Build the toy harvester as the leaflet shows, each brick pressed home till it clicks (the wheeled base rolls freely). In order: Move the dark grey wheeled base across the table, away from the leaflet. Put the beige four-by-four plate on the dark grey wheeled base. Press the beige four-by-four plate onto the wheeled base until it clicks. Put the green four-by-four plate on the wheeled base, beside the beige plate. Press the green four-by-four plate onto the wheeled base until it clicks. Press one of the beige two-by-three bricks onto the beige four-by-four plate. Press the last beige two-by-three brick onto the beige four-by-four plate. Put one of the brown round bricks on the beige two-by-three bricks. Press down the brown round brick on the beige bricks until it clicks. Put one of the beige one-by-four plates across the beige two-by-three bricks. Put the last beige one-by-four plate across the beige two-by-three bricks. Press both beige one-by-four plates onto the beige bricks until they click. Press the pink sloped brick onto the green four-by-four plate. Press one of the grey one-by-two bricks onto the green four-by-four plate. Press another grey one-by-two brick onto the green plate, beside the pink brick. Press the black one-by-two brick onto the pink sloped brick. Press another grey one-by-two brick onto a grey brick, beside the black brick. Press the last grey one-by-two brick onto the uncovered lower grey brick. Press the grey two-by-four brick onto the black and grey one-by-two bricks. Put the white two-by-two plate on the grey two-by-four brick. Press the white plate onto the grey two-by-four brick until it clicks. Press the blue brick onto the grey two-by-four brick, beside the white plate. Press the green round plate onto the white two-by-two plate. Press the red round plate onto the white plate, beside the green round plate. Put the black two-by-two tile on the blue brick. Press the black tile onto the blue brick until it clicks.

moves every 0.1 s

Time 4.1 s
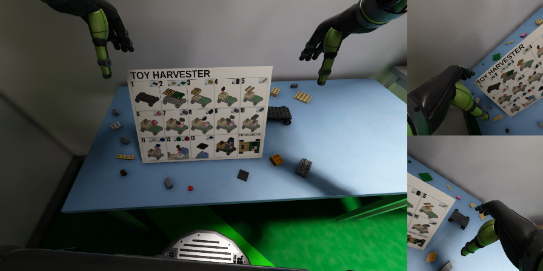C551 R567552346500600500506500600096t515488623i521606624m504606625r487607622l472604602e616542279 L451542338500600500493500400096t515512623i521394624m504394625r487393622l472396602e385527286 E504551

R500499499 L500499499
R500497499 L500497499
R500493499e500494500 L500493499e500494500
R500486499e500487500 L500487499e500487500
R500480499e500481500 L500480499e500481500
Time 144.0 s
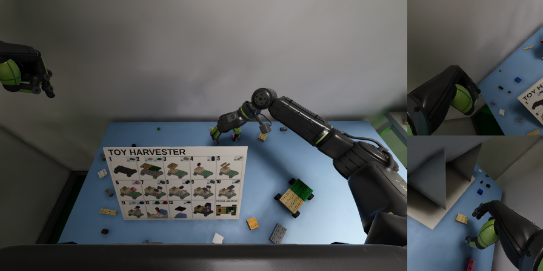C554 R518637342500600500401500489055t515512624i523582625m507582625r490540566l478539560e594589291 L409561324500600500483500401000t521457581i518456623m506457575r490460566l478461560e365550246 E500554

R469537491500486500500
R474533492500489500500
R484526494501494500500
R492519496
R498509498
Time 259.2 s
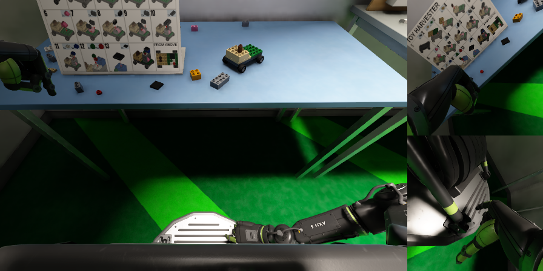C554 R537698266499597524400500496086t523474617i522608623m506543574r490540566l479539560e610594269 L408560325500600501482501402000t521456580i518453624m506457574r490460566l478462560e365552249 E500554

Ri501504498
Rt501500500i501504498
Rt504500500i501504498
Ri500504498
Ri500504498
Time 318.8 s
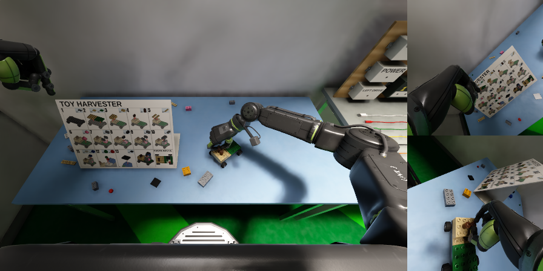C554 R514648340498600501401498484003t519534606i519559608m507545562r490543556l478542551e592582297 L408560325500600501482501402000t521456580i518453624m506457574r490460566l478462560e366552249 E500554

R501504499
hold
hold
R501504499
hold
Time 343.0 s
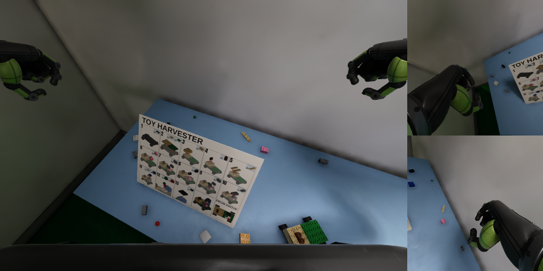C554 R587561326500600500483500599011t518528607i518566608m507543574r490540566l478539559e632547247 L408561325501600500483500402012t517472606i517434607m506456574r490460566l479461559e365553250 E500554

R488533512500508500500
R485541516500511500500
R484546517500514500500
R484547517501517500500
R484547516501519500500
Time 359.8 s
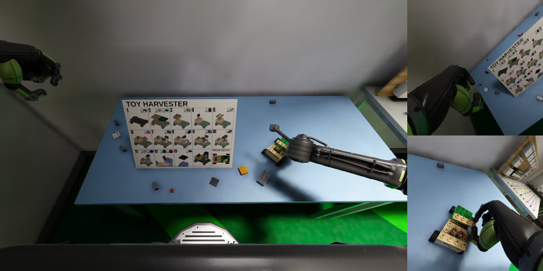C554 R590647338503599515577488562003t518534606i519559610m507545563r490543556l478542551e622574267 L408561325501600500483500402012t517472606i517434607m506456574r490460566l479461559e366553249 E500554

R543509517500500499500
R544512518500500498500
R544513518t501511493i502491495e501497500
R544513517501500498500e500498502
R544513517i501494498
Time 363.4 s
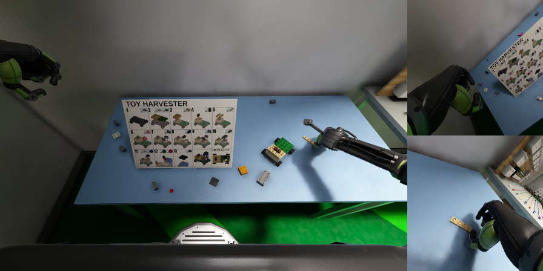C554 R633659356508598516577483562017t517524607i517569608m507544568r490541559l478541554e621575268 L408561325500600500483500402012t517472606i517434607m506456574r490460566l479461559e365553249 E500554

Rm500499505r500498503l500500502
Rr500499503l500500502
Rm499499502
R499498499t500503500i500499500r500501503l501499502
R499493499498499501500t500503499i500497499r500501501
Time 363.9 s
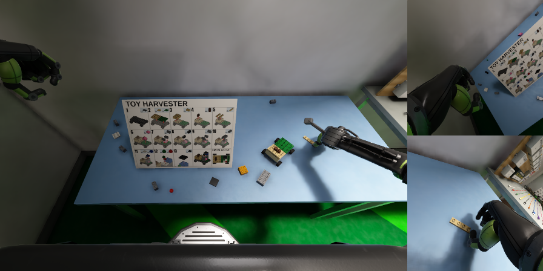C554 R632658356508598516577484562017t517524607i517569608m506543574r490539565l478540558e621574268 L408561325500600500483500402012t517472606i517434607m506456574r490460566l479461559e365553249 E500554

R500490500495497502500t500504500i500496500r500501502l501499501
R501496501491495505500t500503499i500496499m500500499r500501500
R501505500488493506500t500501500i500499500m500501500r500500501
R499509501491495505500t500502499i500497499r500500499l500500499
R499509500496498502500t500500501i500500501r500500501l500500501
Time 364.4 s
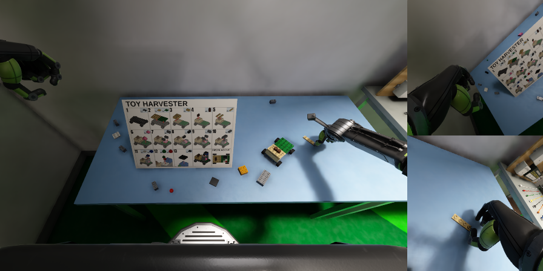C554 R632659356500600501572500570010t517529606i517565607m506544574r490540566l479539559e620573271 L408561325500600500483500402012t517472606i517434607m506456574r490460566l479461559e365553249 E500554

R500505499499499500500t500501499i500497499r500500499l500500499
Rt500499500i500501500m500500501r500500501l500500501
R500499499500500500500t500499500
hold
hold
hold
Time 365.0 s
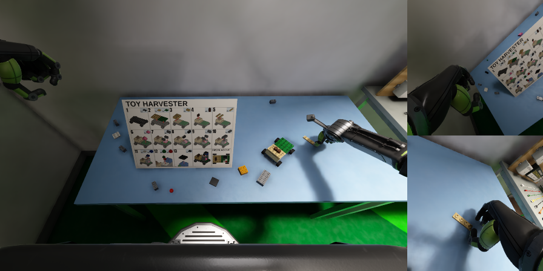C554 R632660356500600500571500570011t517528606i518566607m506544574r490540566l478539560e620574271 L408561325500600500483500402012t517472606i517434607m506456574r490460566l479461559e365553249 E500554

hold
R500500499500504500500
R500502498500510500500
R499506498500510500500
R499512498500506500500
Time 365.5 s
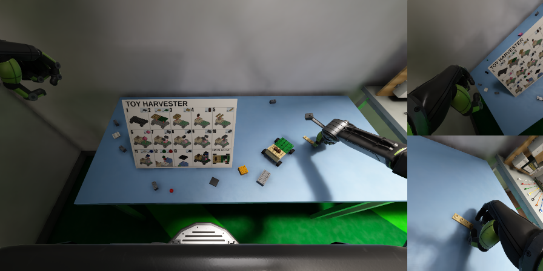C554 R632662356499600500579500562011t517528606i518566607m506544574r490540566l478539560e618575273 L408561325500600500483500402012t517472606i517434607m506456574r490460566l479461559e365553249 E500554

R500514499
R500511499
R500507499
R500504499
R500503499
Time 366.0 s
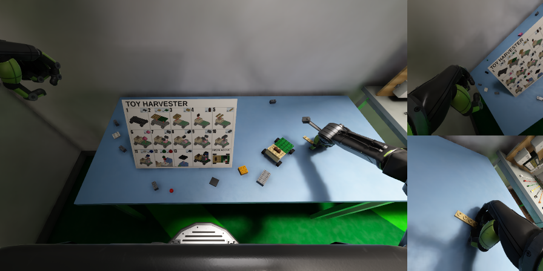C554 R632667356500600500579500561011t517528606i518566607m506544574r490540566l478539560e616578274 L408561325501600500483500402012t517472606i517434607m506456574r490460566l479461559e365553249 E500554

hold
hold
R499501499i500500501
Rt501500501
hold
Ri499500502
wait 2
R499498498t500505500i500495501
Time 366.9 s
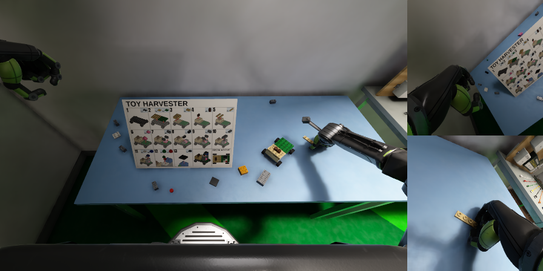C554 R632667356500600500579500561011t518528607i517565608m506544574r490540566l478539560e616579275 L408561325501600500483500402012t517472606i517434607m506456574r490460566l479461559e366553250 E500554

R499495498
Ri501494500
Ri501494499
Ri501494499
Rt500497499i500499499
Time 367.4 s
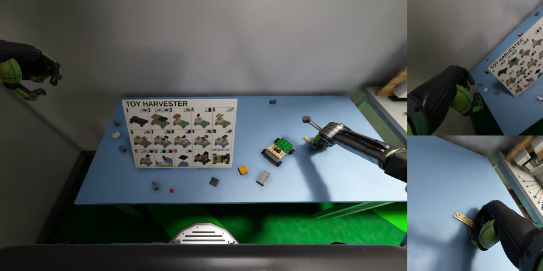C554 R632666356500600500579500561004t517532607i518559609m506544574r490540566l478539560e616578274 L408561325501600500483500402012t517472606i517434607m506456574r490460566l479461559e365553249 E500554

Rt501502497i501496497m500500499r500500498l501500498
Rt501507496i501494496m500500497r500500497l501500497
Rt501511496i502490495
Rm500500497r500500497l501500497
Rt500510495i502489494m500500497r500500497
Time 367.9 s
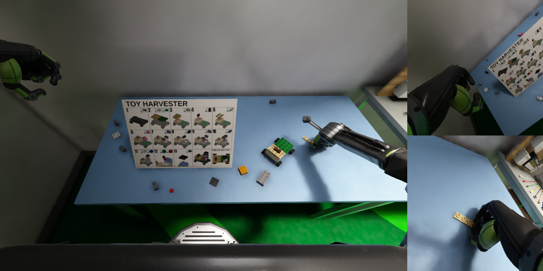C554 R632666356500600500579500561003t518532607i519558608m506544571r490540563l479539556e616578274 L408561325500600500483500402012t517472606i517434607m506456574r490460566l479461559e365553249 E500554

Rm500500497l501500497
Rm500500497r500500497
hold
R500498499m500500497r500501497l500500498
R496491498
R491484496m501500497r500501498l500501498
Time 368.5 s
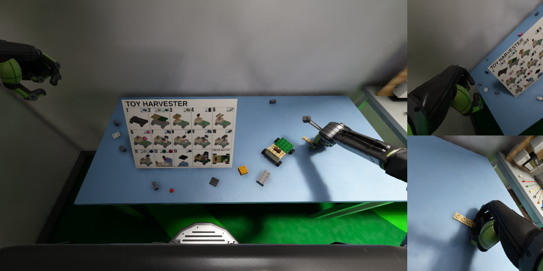C554 R631664355500600500579500561003t518532607i519558608m506544566r490540558l479539553e617577273 L408561325500600500483500402012t517472606i517434607m506456574r490460566l479461559e365553249 E500554

R479479491
R467478486500499500500m500501498r499501498l500501499
R460479483
R458481482
R456483482500499500500m500501499r500502499l500501499
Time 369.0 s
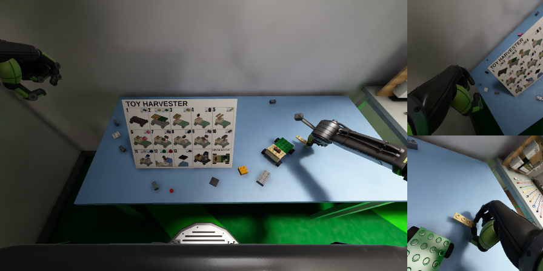C554 R615654348500600500579500562004t518532607i519558608m506545563r490541556l479540552e622572268 L408561325500600500483500402012t517472606i517434607m506456574r490460566l479461559e365553249 E500554

R456484482e501495501
R457484482499499501500
R457485482
R460488483
R466492485
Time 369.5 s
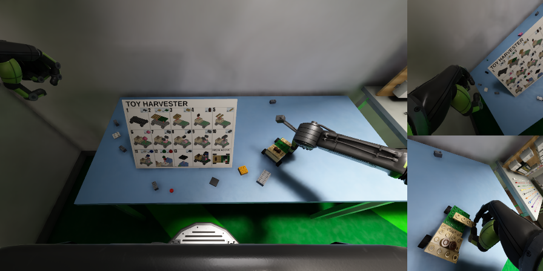C554 R592646339499600500578500563004t518532607i519558608m506545563r490543556l478541551e622572269 L408561325501600500483500402012t517472606i517434607m506456574r490460566l479461559e365553249 E500554

R477499490
R487504494
R495504497
hold
hold
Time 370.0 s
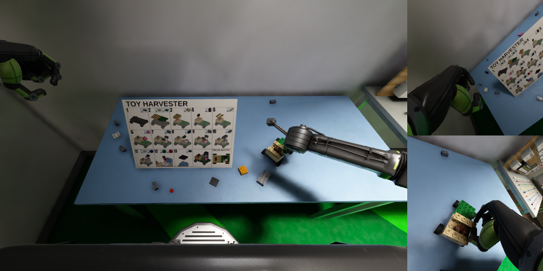C554 R585647336499600500578501563004t518532607i519558608m506545563r490543556l478541551e620574271 L408561325501600500483500402012t517472606i517434607m506456574r490460566l479461559e365553249 E500554

hold
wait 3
R500501498499501502500
R500502498497503504500
R500504498497504504500
R500504499498503503500
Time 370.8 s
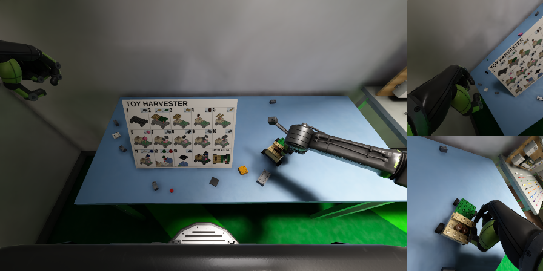C554 R585648336495600497580506560004t518532607i519558608m506545563r490543556l478541551e620574271 L408561325501600500483500402012t517472606i517434607m506456574r490460566l479461559e365553249 E500554

hold
hold
R500499499t501511493i501490495
hold
hold
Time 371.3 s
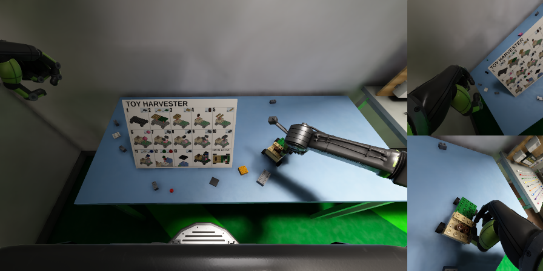C554 R585649336494600496580508559004t518533607i518559609m506545563r490543556l478541551e620575271 L408561325501600500483500402012t517472606i517434607m506456574r490460566l479461559e365553249 E500554

hold
hold
R499499499502498499500
R499499499503497499500
hold
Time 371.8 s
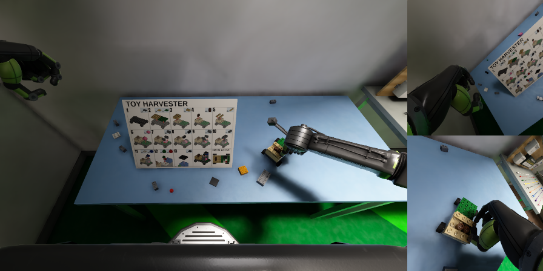C554 R584649336495600497579506561004t518533607i518559609m506545563r490543556l478541551e620575270 L408561325501600500483500402012t517472606i517434607m506456574r490460566l479461559e365553249 E500554

R500500499
hold
hold
hold
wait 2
R500499498502498499500
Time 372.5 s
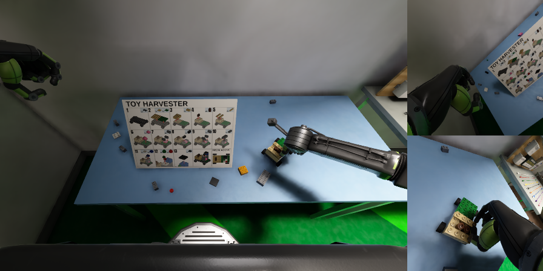C554 R584649336495600498579505561004t518533607i518559609m506545563r490543556l478541551e620575270 L408561325501600500483500402012t517472606i517434607m506456574r490460566l479461559e365553249 E500554

R499499497506496497500t500510494i502488493
R499500497506496497500
hold
R500500499
hold
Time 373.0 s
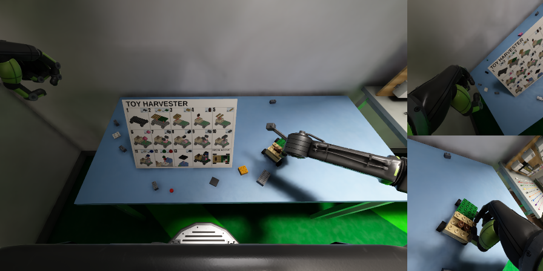C554 R584649335498600504576499565004t518533607i518559609m506545563r490543556l478541551e621575269 L408561325501600500483500402012t517472606i517434607m506456574r490460566l479461559e365553249 E500554

R500501499
R500501499
R500501499
R500501499
hold
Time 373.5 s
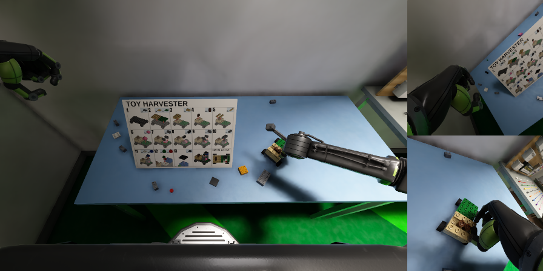C554 R584650335498600504576499565004t518533607i518559609m506545563r490543556l478541551e620576269 L408561325501600500483500402012t517472606i517434607m506456574r490460566l479461559e365553249 E500554

hold
hold
hold
hold
hold
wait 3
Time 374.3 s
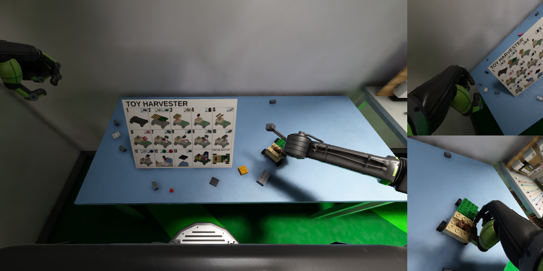C554 R584650335498600504576499565004t518533607i518559609m506545563r490543556l478541551e620576269 L408561326501600500483500402012t517472606i517434607m506456574r490460566l479461559e366553250 E500554

R500499499
R500498499499501501500
R500498499498502502500
R501499500497502504500
R501499500497501505500
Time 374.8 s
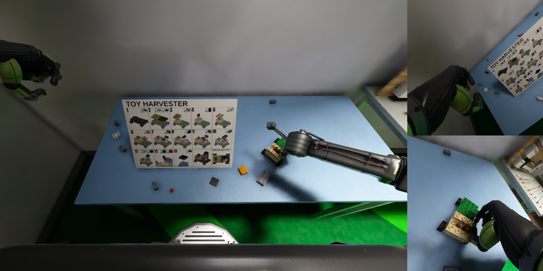C554 R584650335496600502577502564004t518533607i518559609m506545563r490543556l478541551e620575269 L408561325501600500483500402012t517472606i517434607m506456574r490460566l479461559e365553249 E500554

R501499500498500503500
hold
Rt500509495
hold
hold
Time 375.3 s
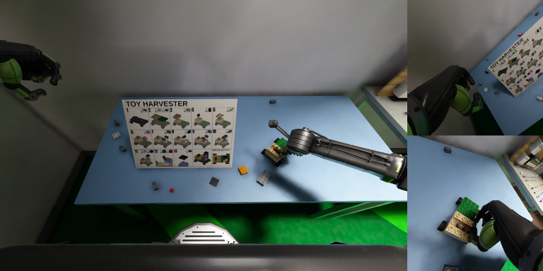C554 R584650335492600499577507563004t518533607i518559609m506545563r490543556l478541551e621575269 L408561325501600500483500402012t517472606i517434607m506456574r490460566l479461559e365553249 E500554

hold
R500499498
R500499498501501501500
R500500498
hold
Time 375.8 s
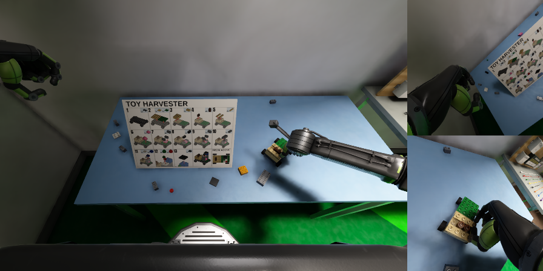C554 R584650335491600500578507563004t518533607i518559609m506545563r490543556l478541551e621575268 L408561325501600500483500402012t517472606i517434607m506456574r490460566l479461559e365553249 E500554

R500500499
hold
R500501499
R500501499
R500501499
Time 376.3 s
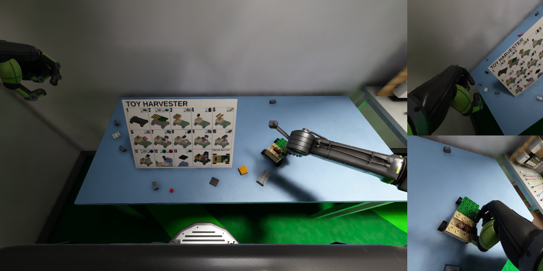C554 R583651335491600500578507563004t518533607i518559609m506545563r490543556l478541551e621575269 L408561325501600500483500402012t517472606i517434607m506456574r490460566l479461559e365553249 E500554

hold
hold
hold
hold
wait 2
Rt500505498i502494497
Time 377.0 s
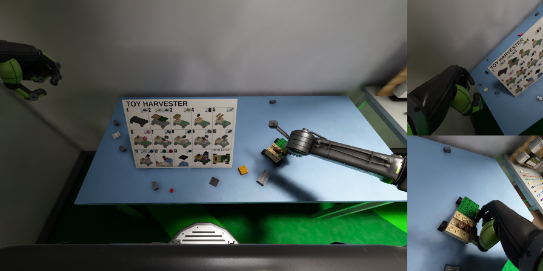C554 R583651335491600500578507563004t518533607i518559609m506545563r490543556l478541551e621575269 L408561326501600500483500402012t517472606i517434607m506456574r490460566l479461559e366553250 E500554

R500499499t500499500i500499500
Rt500498500i500502500
R501498500t500496501i499504500
hold
R500496499t500498500i499503500m500500501
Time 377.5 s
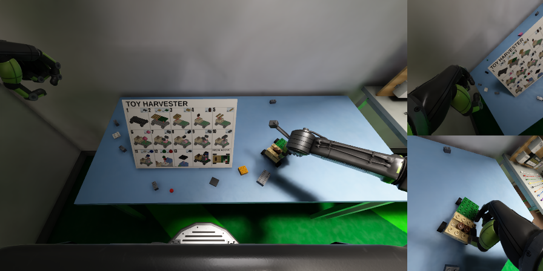C554 R584650335491600500578507563010t518529608i518562609m506545563r490543556l478541551e621575268 L408561325501600500483500402012t517472606i517434607m506456574r490460566l479461559e365553249 E500554

R500492499t500501499i500502499m500499503r500499502l500499501
R500487499t500502499m500499505l501498503
R500484499i500500499m500500506r500498506l500498505
R500485499m500500506r500499504
R500490499m500500505l500500502
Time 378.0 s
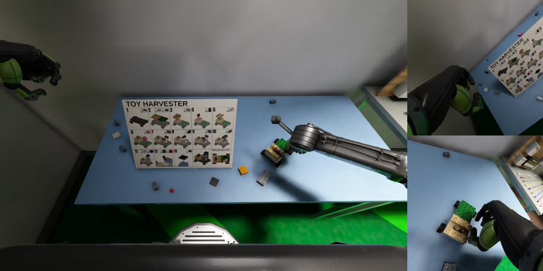C554 R583644335491600500578507563008t518531607i518563608m506545570r490541561l478539555e622573268 L408561325501600500483500402012t517472606i517434607m506456574r490460566l479461559e365553249 E500554

Rm500499504r500500502l500501503
R501499500m500499503
Rr500500502
R499500500t499495500i499505500r500500502l501500502
R491501501500499497500r500500502
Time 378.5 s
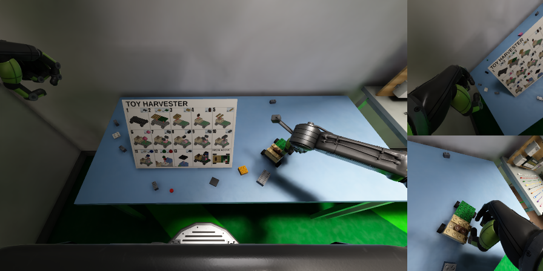C554 R583644335491600500578507563008t517530607i518564608m506543574r490541563l478540558e622572268 L408561325501600500483500402012t517472606i517434607m506456574r490460566l479461559e365553249 E500554

R484502503501499494500r500500502
R482503505501499493500t500498500i500501500l500499501
R485503504500500494500r500499501
R491501502500500496500
hold
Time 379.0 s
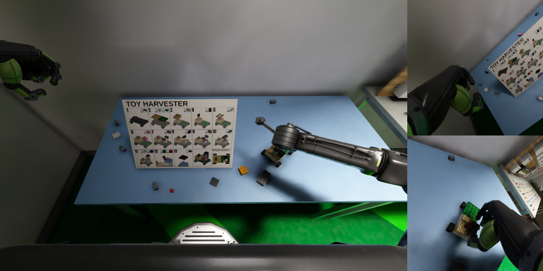C554 R576645337501600501577499564015t517526607i517568608m506543574r490540566l478539560e616578275 L408561325501600500483500402012t517472606i517434607m506456574r490460566l479461559e366553249 E500554

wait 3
R500499499
hold
hold
R500499498
R499499497501500501500
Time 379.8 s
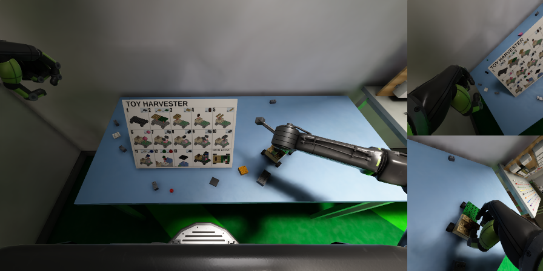C554 R576645337501600501577499564015t517526607i517568608m506543574r490540566l478539560e616578275 L408561325501600500483500402012t517472606i517434607m506456574r490460566l479461559e366553249 E500554

hold
hold
hold
R500503499
R499509499
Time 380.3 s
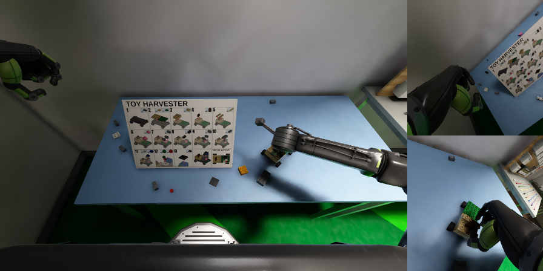C554 R576646337501600501577499564015t517526607i517568608m506543574r490540566l478539560e616578275 L408561325501600500483500402012t517472606i517434607m506456574r490460566l479461559e366553249 E500554

R499512499
R500510499
R501506499500500500500
R500507499
R500509499
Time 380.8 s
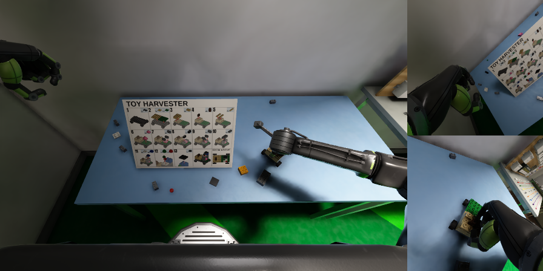C554 R576650337501600502577498563014t517527605i517568607m506543574r490540566l478539560e615580276 L408561326501600500483500402012t517472606i517434607m506456574r490460566l479461559e366553250 E500554

R500511498i500501501
R500513498
R500514498t500498503
R500513498
R500514498i499500503
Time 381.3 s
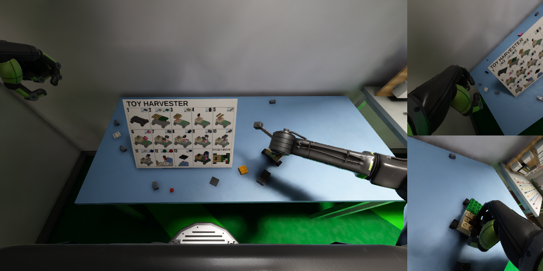C554 R576651338501600503577497563014t517527604i517568606m506543574r490540566l478539560e615581276 L408561326501600500483500402012t517472606i517434607m506456574r490460566l479461559e366553250 E500554

R500515498t499497504
R499515497i499500504
R499516497t499497505
hold
Rt499496506i499500505
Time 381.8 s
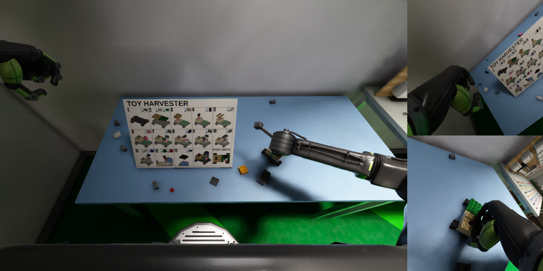C554 R576651338501600504577497563014t517527605i517568606m506543574r490540566l478539560e615581276 L408561326501600500483500402012t517472606i517434607m506456574r490460566l479461559e366553251 E500554

hold
hold
R499518497
Rt499496505i499502504
Rt499495506
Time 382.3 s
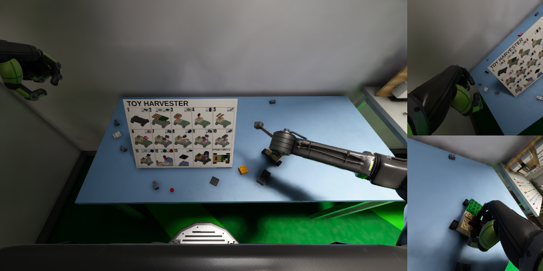C554 R577650339501600504577497563014t517527606i517567607m506543574r490540566l478539560e615581276 L408561326501600500483500402012t517472606i517434607m506456574r490460566l479461559e366553251 E500554

hold
R499515497t499494506i499503505
R499510497t499493506i499504505
R499506498i499504504
R500502498t499492504i499505503
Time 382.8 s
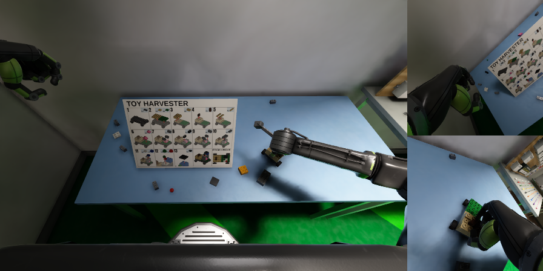C554 R576650337500600502577498563014t517526608i517567609m506543574r490540566l478539560e615580276 L408561326501600500483500402012t517472606i517434607m506456574r490460566l479461559e366553250 E500554

R500500498i499506502
R500499498t500496500
R500498498t501503497
R501498498t501505496i500501500
R501495498i500500499
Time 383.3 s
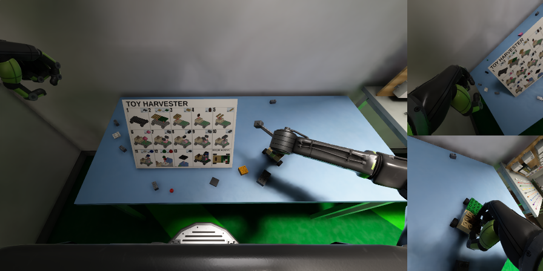C554 R576649336501600501577499564020t517523607i516572611m506543574r490540566l478539560e615580275 L408561325501600500483500402012t517472606i517434607m506456574r490460566l479461559e366553249 E500554

R501490499i501498498
R501484500i501497497
R500479500
R500475499
R500474499
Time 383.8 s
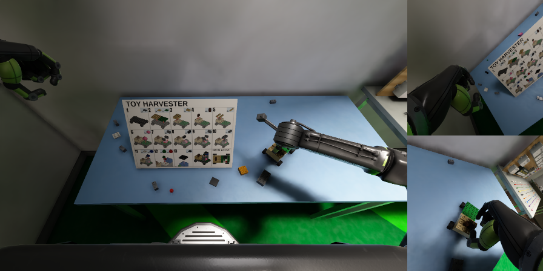C554 R576639336501600501577499564017t517525607i517569607m506543574r490540566l478539560e617577275 L408561325501600500483500402012t517472606i517434607m506456574r490460566l479461559e366553249 E500554

R501480499
hold
R500498499
hold
hold
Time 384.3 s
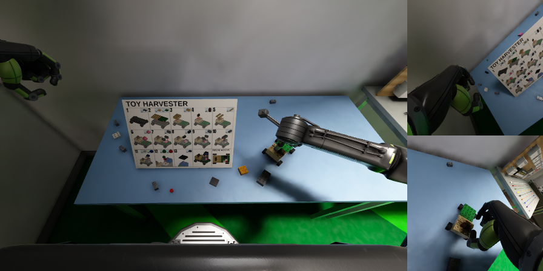C554 R575635336501600501577499564017t517524607i517569607m506543574r490540566l478539560e617575275 L408561325501600500483500402012t517472606i517434607m506456574r490460566l479461559e366553249 E500554

B502500500
B510500500
B520500500
R501501503 B531500501
B540501501
